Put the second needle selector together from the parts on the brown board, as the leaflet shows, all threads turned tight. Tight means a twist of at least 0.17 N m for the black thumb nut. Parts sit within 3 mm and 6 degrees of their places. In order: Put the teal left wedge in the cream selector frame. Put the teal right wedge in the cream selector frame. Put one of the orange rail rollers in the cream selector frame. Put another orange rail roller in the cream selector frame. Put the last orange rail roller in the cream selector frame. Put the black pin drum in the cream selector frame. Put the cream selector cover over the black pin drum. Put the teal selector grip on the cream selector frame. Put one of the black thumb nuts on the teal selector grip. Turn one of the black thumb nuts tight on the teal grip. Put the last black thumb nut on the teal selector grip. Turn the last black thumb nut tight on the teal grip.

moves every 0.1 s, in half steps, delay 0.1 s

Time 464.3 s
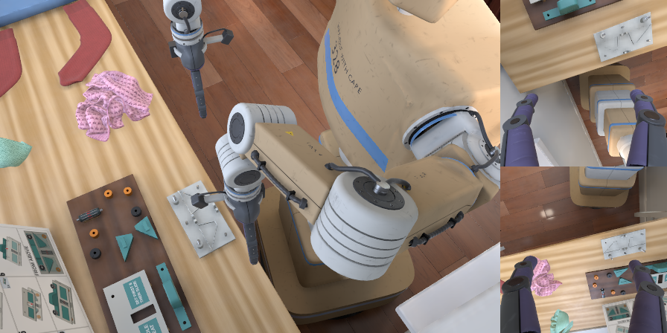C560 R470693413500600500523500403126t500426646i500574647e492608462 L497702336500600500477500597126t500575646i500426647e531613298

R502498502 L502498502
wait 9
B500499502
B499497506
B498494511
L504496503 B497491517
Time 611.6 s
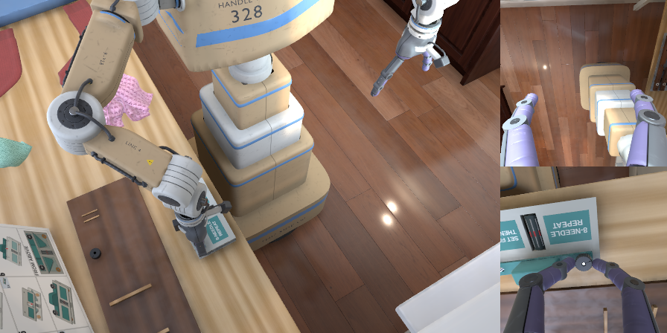C560 R468752346500600500539500408026t500479646i500521647e424661367 L587702425500600500413500450126t500575646i500426647e613613470

Rt500498500i500501500
hold
Rt500506500i500495500
hold
R499494504t500506500i500495500
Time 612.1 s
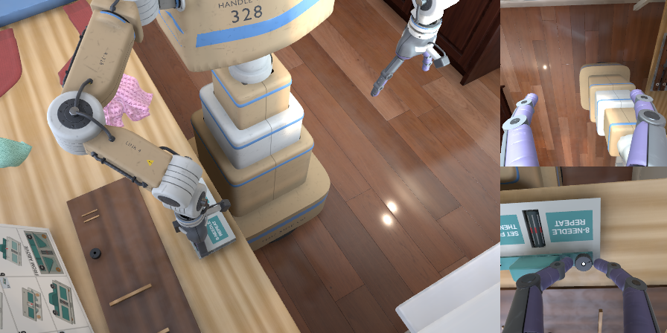C560 R468752346500600500540500408027t500478647i500521647e424661367 L587702425500600500413500450126t500575646i500426647e613613470

Rt500503499i500498499
Rt500506497i500492497
Rt500509496i500486495
Rt500511496i500484494
R502496502
R502496502500506500500
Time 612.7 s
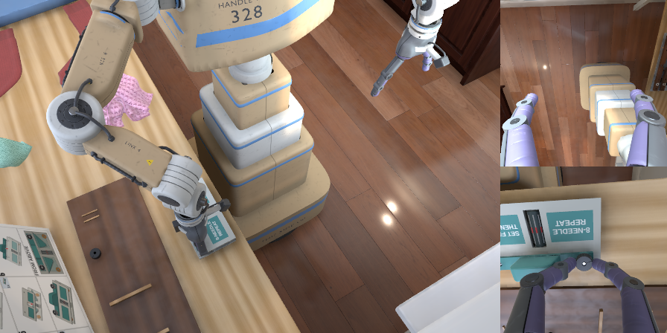C560 R468752346500600500539500408020t500482646i500519647e424661367 L586702425500600500413500450126t500575646i500426647e613613470

R500496502500542500500e508498497
R500496502500576500500
R500496502500558500500
R500496502500520500500
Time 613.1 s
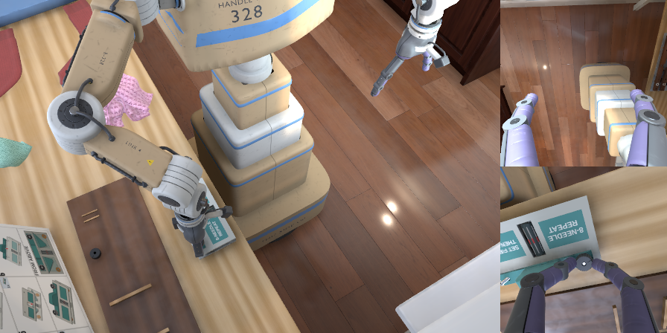C560 R468752346500600500510500401020t500482646i500519646e424661367 L587702425500600500413500450126t500575646i500426647e613613470

hold
hold
R499494504t500505498i500492497
R499490504500492500500t500499500i500499500
R502482502498452500500t500498500i500502500
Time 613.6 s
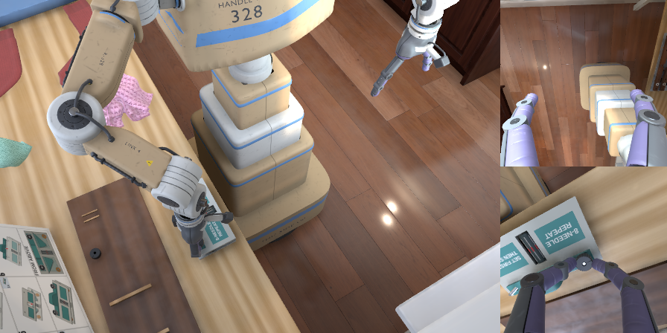C560 R468752346500600500502500400020t500482646i500519647e424662367 L587702425500600500413500450126t500575646i500426647e613613470

R502478500498410500500t500496500i500504500e507470495
R502482502500390500500e509466495
R502492502500386500500t500497500i500502500e511480495
R500498502500388500500e508488497
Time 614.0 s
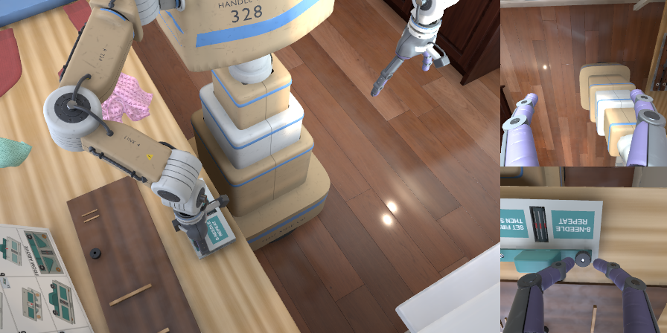C560 R468749346500600500555500417027t500478646i500522647e424657366 L587702425500600500413500450126t500575646i500426647e613613470

R499498504500386500500
R501496504500386500500
R500496502498386500500
R500496502498388500500
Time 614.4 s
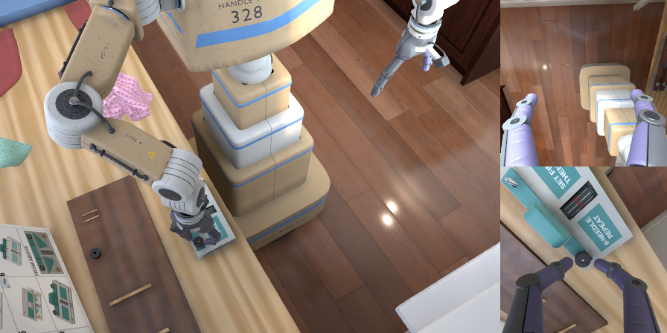C560 R468749346500600500600500498029t500477646i500522647e425654366 L586702425500600500413500450126t500575646i500426647e613613470

R499496504500386500500
R499496504500386502500
R500498502498386500500e513486496
R500508502500386500500
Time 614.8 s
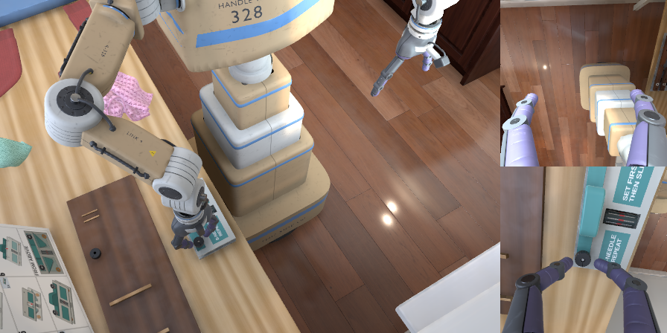C560 R468749346500600500575500567029t500477646i500522647e426652365 L587702425500600500413500450126t500575646i500426647e613613470

R500516502500396500500
R500514502500432500500
hold
R501496504498496500500
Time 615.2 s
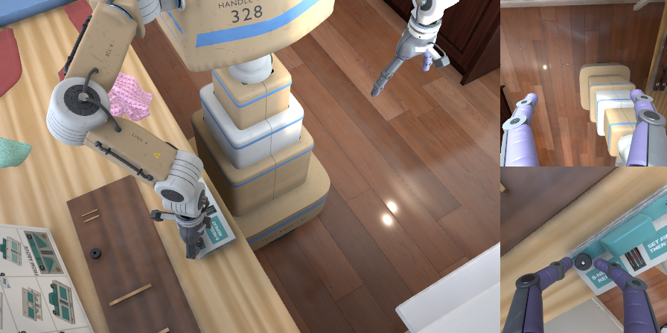C560 R468752346500600501513499599029t500477646i500522647e428651365 L587702425500600500413500450126t500575646i500426647e613613470

hold
hold
R500498502
Rt500506500i500495500
R498498502500502500500
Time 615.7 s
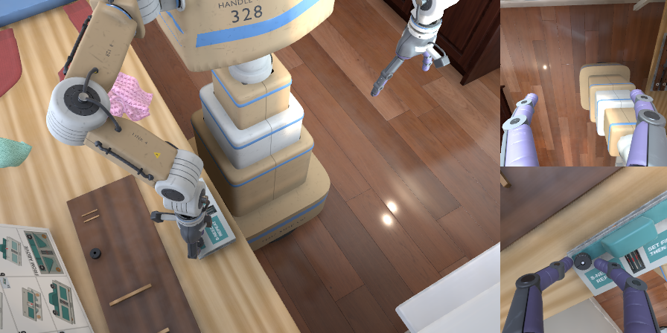C560 R468752346500600500511500599029t500477646i500522647e428651365 L587702425500600500413500450126t500575646i500426647e613613470

R498498502500504500500t500506500i500495500
R498498502t500500499i500495500
Rt500511495i500485494
Rt500522490i500470485
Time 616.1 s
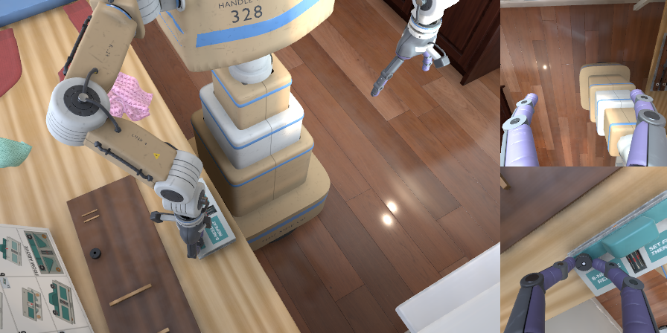C560 R468752346500600500513500599020t500481646i500518647e428651365 L587702425500600500413500450126t500575646i500426647e613613470

R500498502500506500500t500530485i500461476
R500496502500534500500
R500496502500564500500
R502498502500578500500e502510500
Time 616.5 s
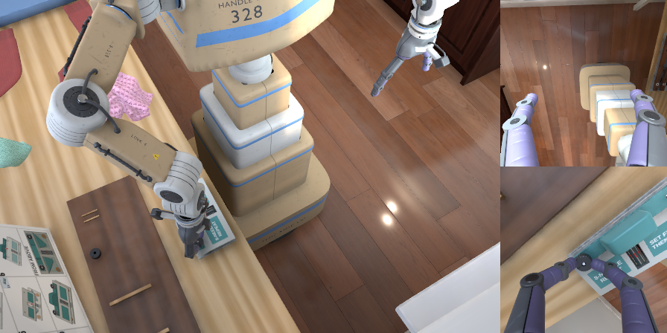C560 R468753346500600500537500593017t500483646i500517646e427653365 L587702425500600500413500450126t500575646i500426647e613613470

R502498502500578500500
R502498502500578500500
R500498502500580500500
R500500502500578500500
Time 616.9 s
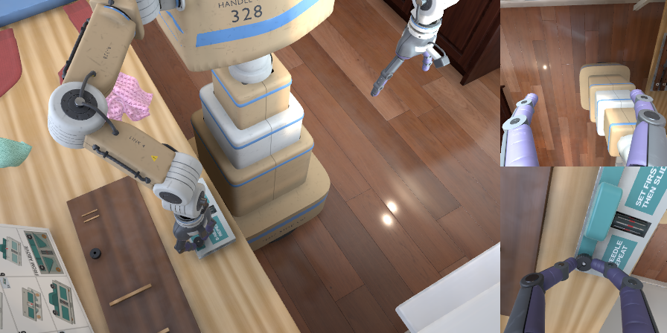C560 R468753346500600500578500563017t500483645i500517646e426654365 L587702425500600500413500450126t500575646i500426647e613613470

R500502502500574500500e508508497
R502500502500548500500
hold
hold
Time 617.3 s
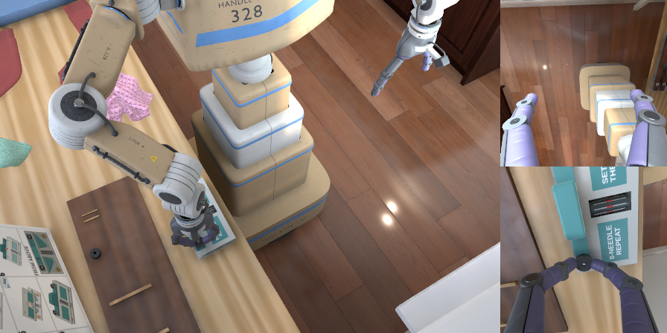C560 R468753346500600500597500524017t500483645i500517646e426656366 L587702425500600500413500450126t500575646i500426647e613613470

hold
R500502502500510500500
R500504502500520500500
R500504502500524500500
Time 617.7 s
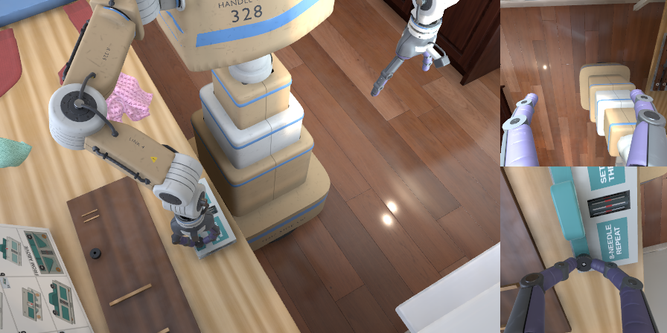C560 R468753346500600500599500517017t500483645i500517646e426656366 L587702425500600500413500450126t500575646i500426647e613613470

R500504502500524500500
R500504502500522500500
R500504502500524500500
R500504502500524500500
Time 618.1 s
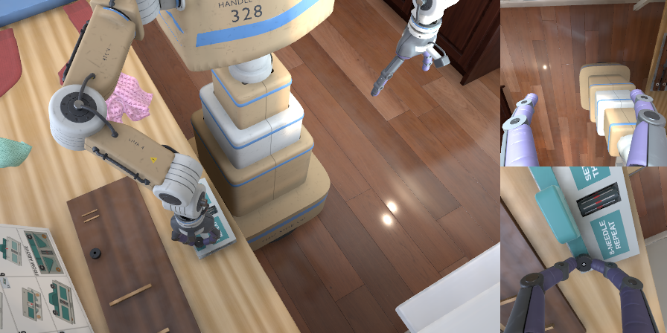C560 R468753346500600500600500501017t500483645i500517646e426657366 L587702425500600500413500450126t500575646i500426647e613613470

R500504502500524500500
R500504502500524500500
R500504502500524500500
R500504502500524500500
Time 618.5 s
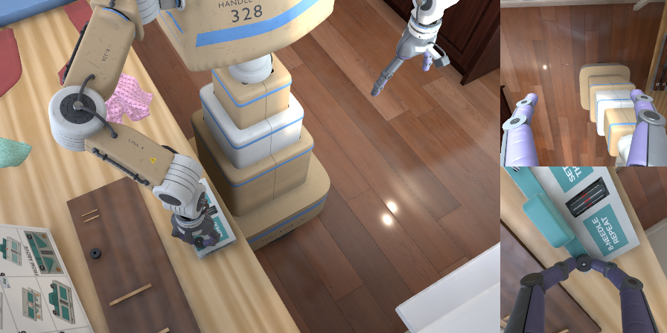C560 R468753346500600500598500481017t500483645i500517646e426658366 L587702425500600500413500450126t500575646i500426647e613613470

R500504502500522500500
R500504502500514500500
hold
hold
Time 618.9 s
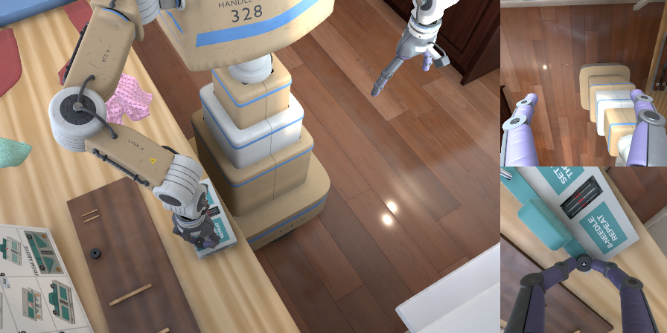C560 R469753346500600500596500471017t500483645i500517646e426658366 L587702425500600500413500450126t500575646i500426647e613613470

R495504503500492500500t500521490i500469484
R495504503500486500500t500507497i500489496
R497500504500490502500t500499500i500501500
R497498504t500496500i500502500
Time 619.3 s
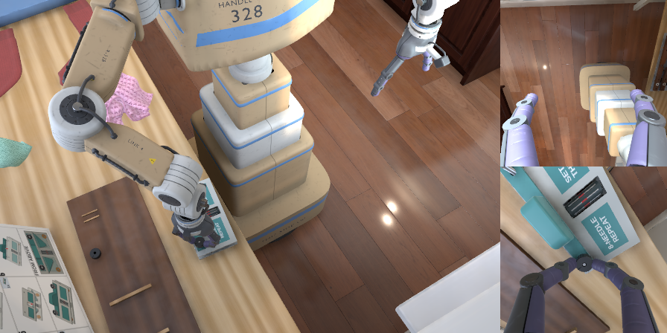C560 R468753346500600500597500477020t500483645i500519646e426658366 L587702425500600500413500450126t500575646i500426647e613613470

Rt500496500i500503500
hold
hold
R500496502
Rt500498500i500502500
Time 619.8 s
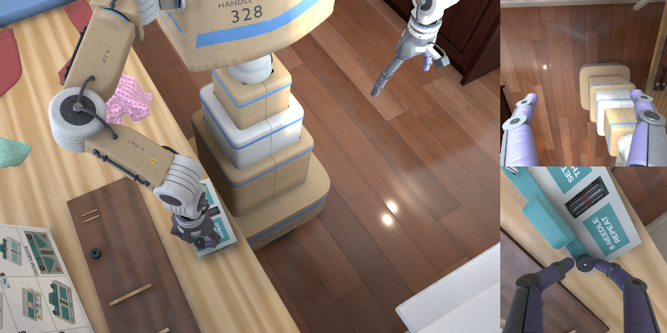C560 R468753346500600500597500477027t500479645i500522646e426658366 L587702425500600500413500450126t500575646i500426647e613613470

R500488502t500497500
R500478502500496500500i500502500
R496464501500482500500
R488454502500466500500t500499501
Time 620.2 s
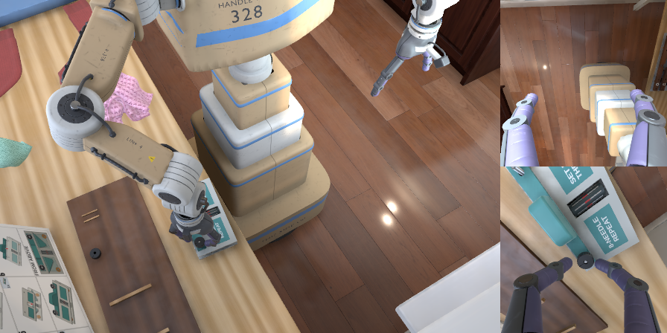C560 R468749346500600500599500483032t500476645i500524646e424656366 L587702425500600500413500450126t500575646i500426647e613613470

R465452501500448500500
R446458499500434500500e456468514
R430472496500428500500e449476517
R426486498500430500500e447486519
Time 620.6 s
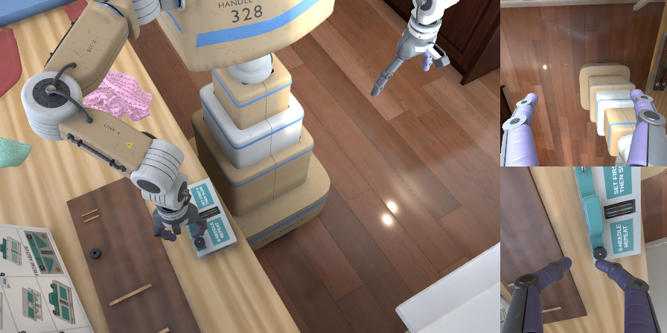C560 R459741345500600500598500521033t500475646i500524646e417651368 L586702425500600500413500450126t500575646i500426647e613613470

R422492497500428500500
R422494495500428502500
R424496497500428502500
R424496497500428500500
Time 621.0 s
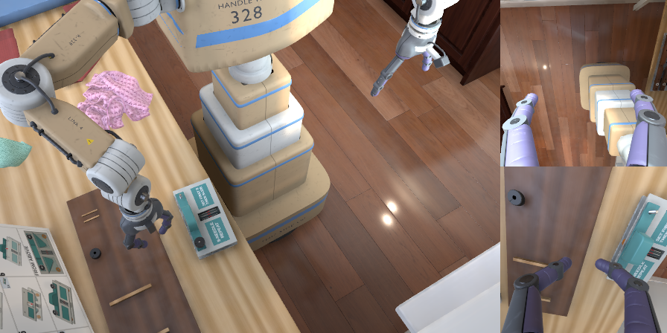C560 R442740344500600500573500569033t500475646i500524646e405649374 L586702425500600500413500450126t500575646i500426647e613613470

R422496497500426500500
R424496497498426502500
R424496497498428502500
R422498495498426502500
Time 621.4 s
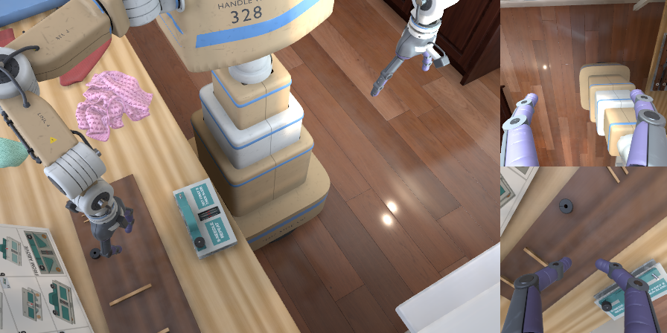C560 R423740343501600500519500598033t500475646i500524646e393650382 L586702425500600500413500450126t500575646i500426647e613614470

R426504496500428502500e480500515
R432512497500430502500e486498510
R448524499498438500500
R465532501498450500500
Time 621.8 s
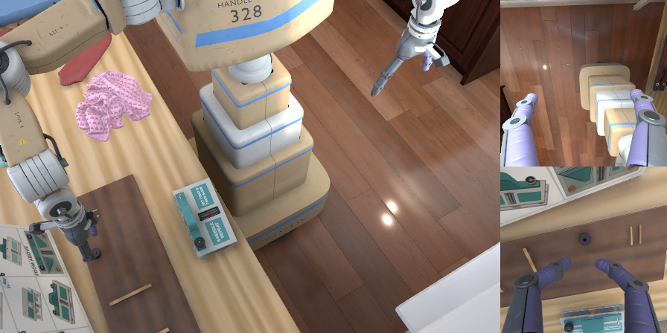C560 R408744341501600501469500595033t500475646i500524646e389650386 L586702425500600500413500450126t500575646i500426647e613613470

R482528501498468502500
R496518501498486502500
R502508502
hold
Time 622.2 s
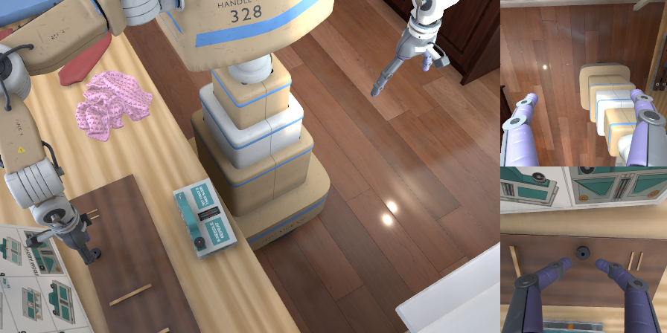C560 R406749341500600500455500589033t500475646i500524646e390652385 L586702425500600500413500450126t500575646i500426647e613613470

R502496502500500500500
hold
R499498504
R499504504
R502512502
R502518502
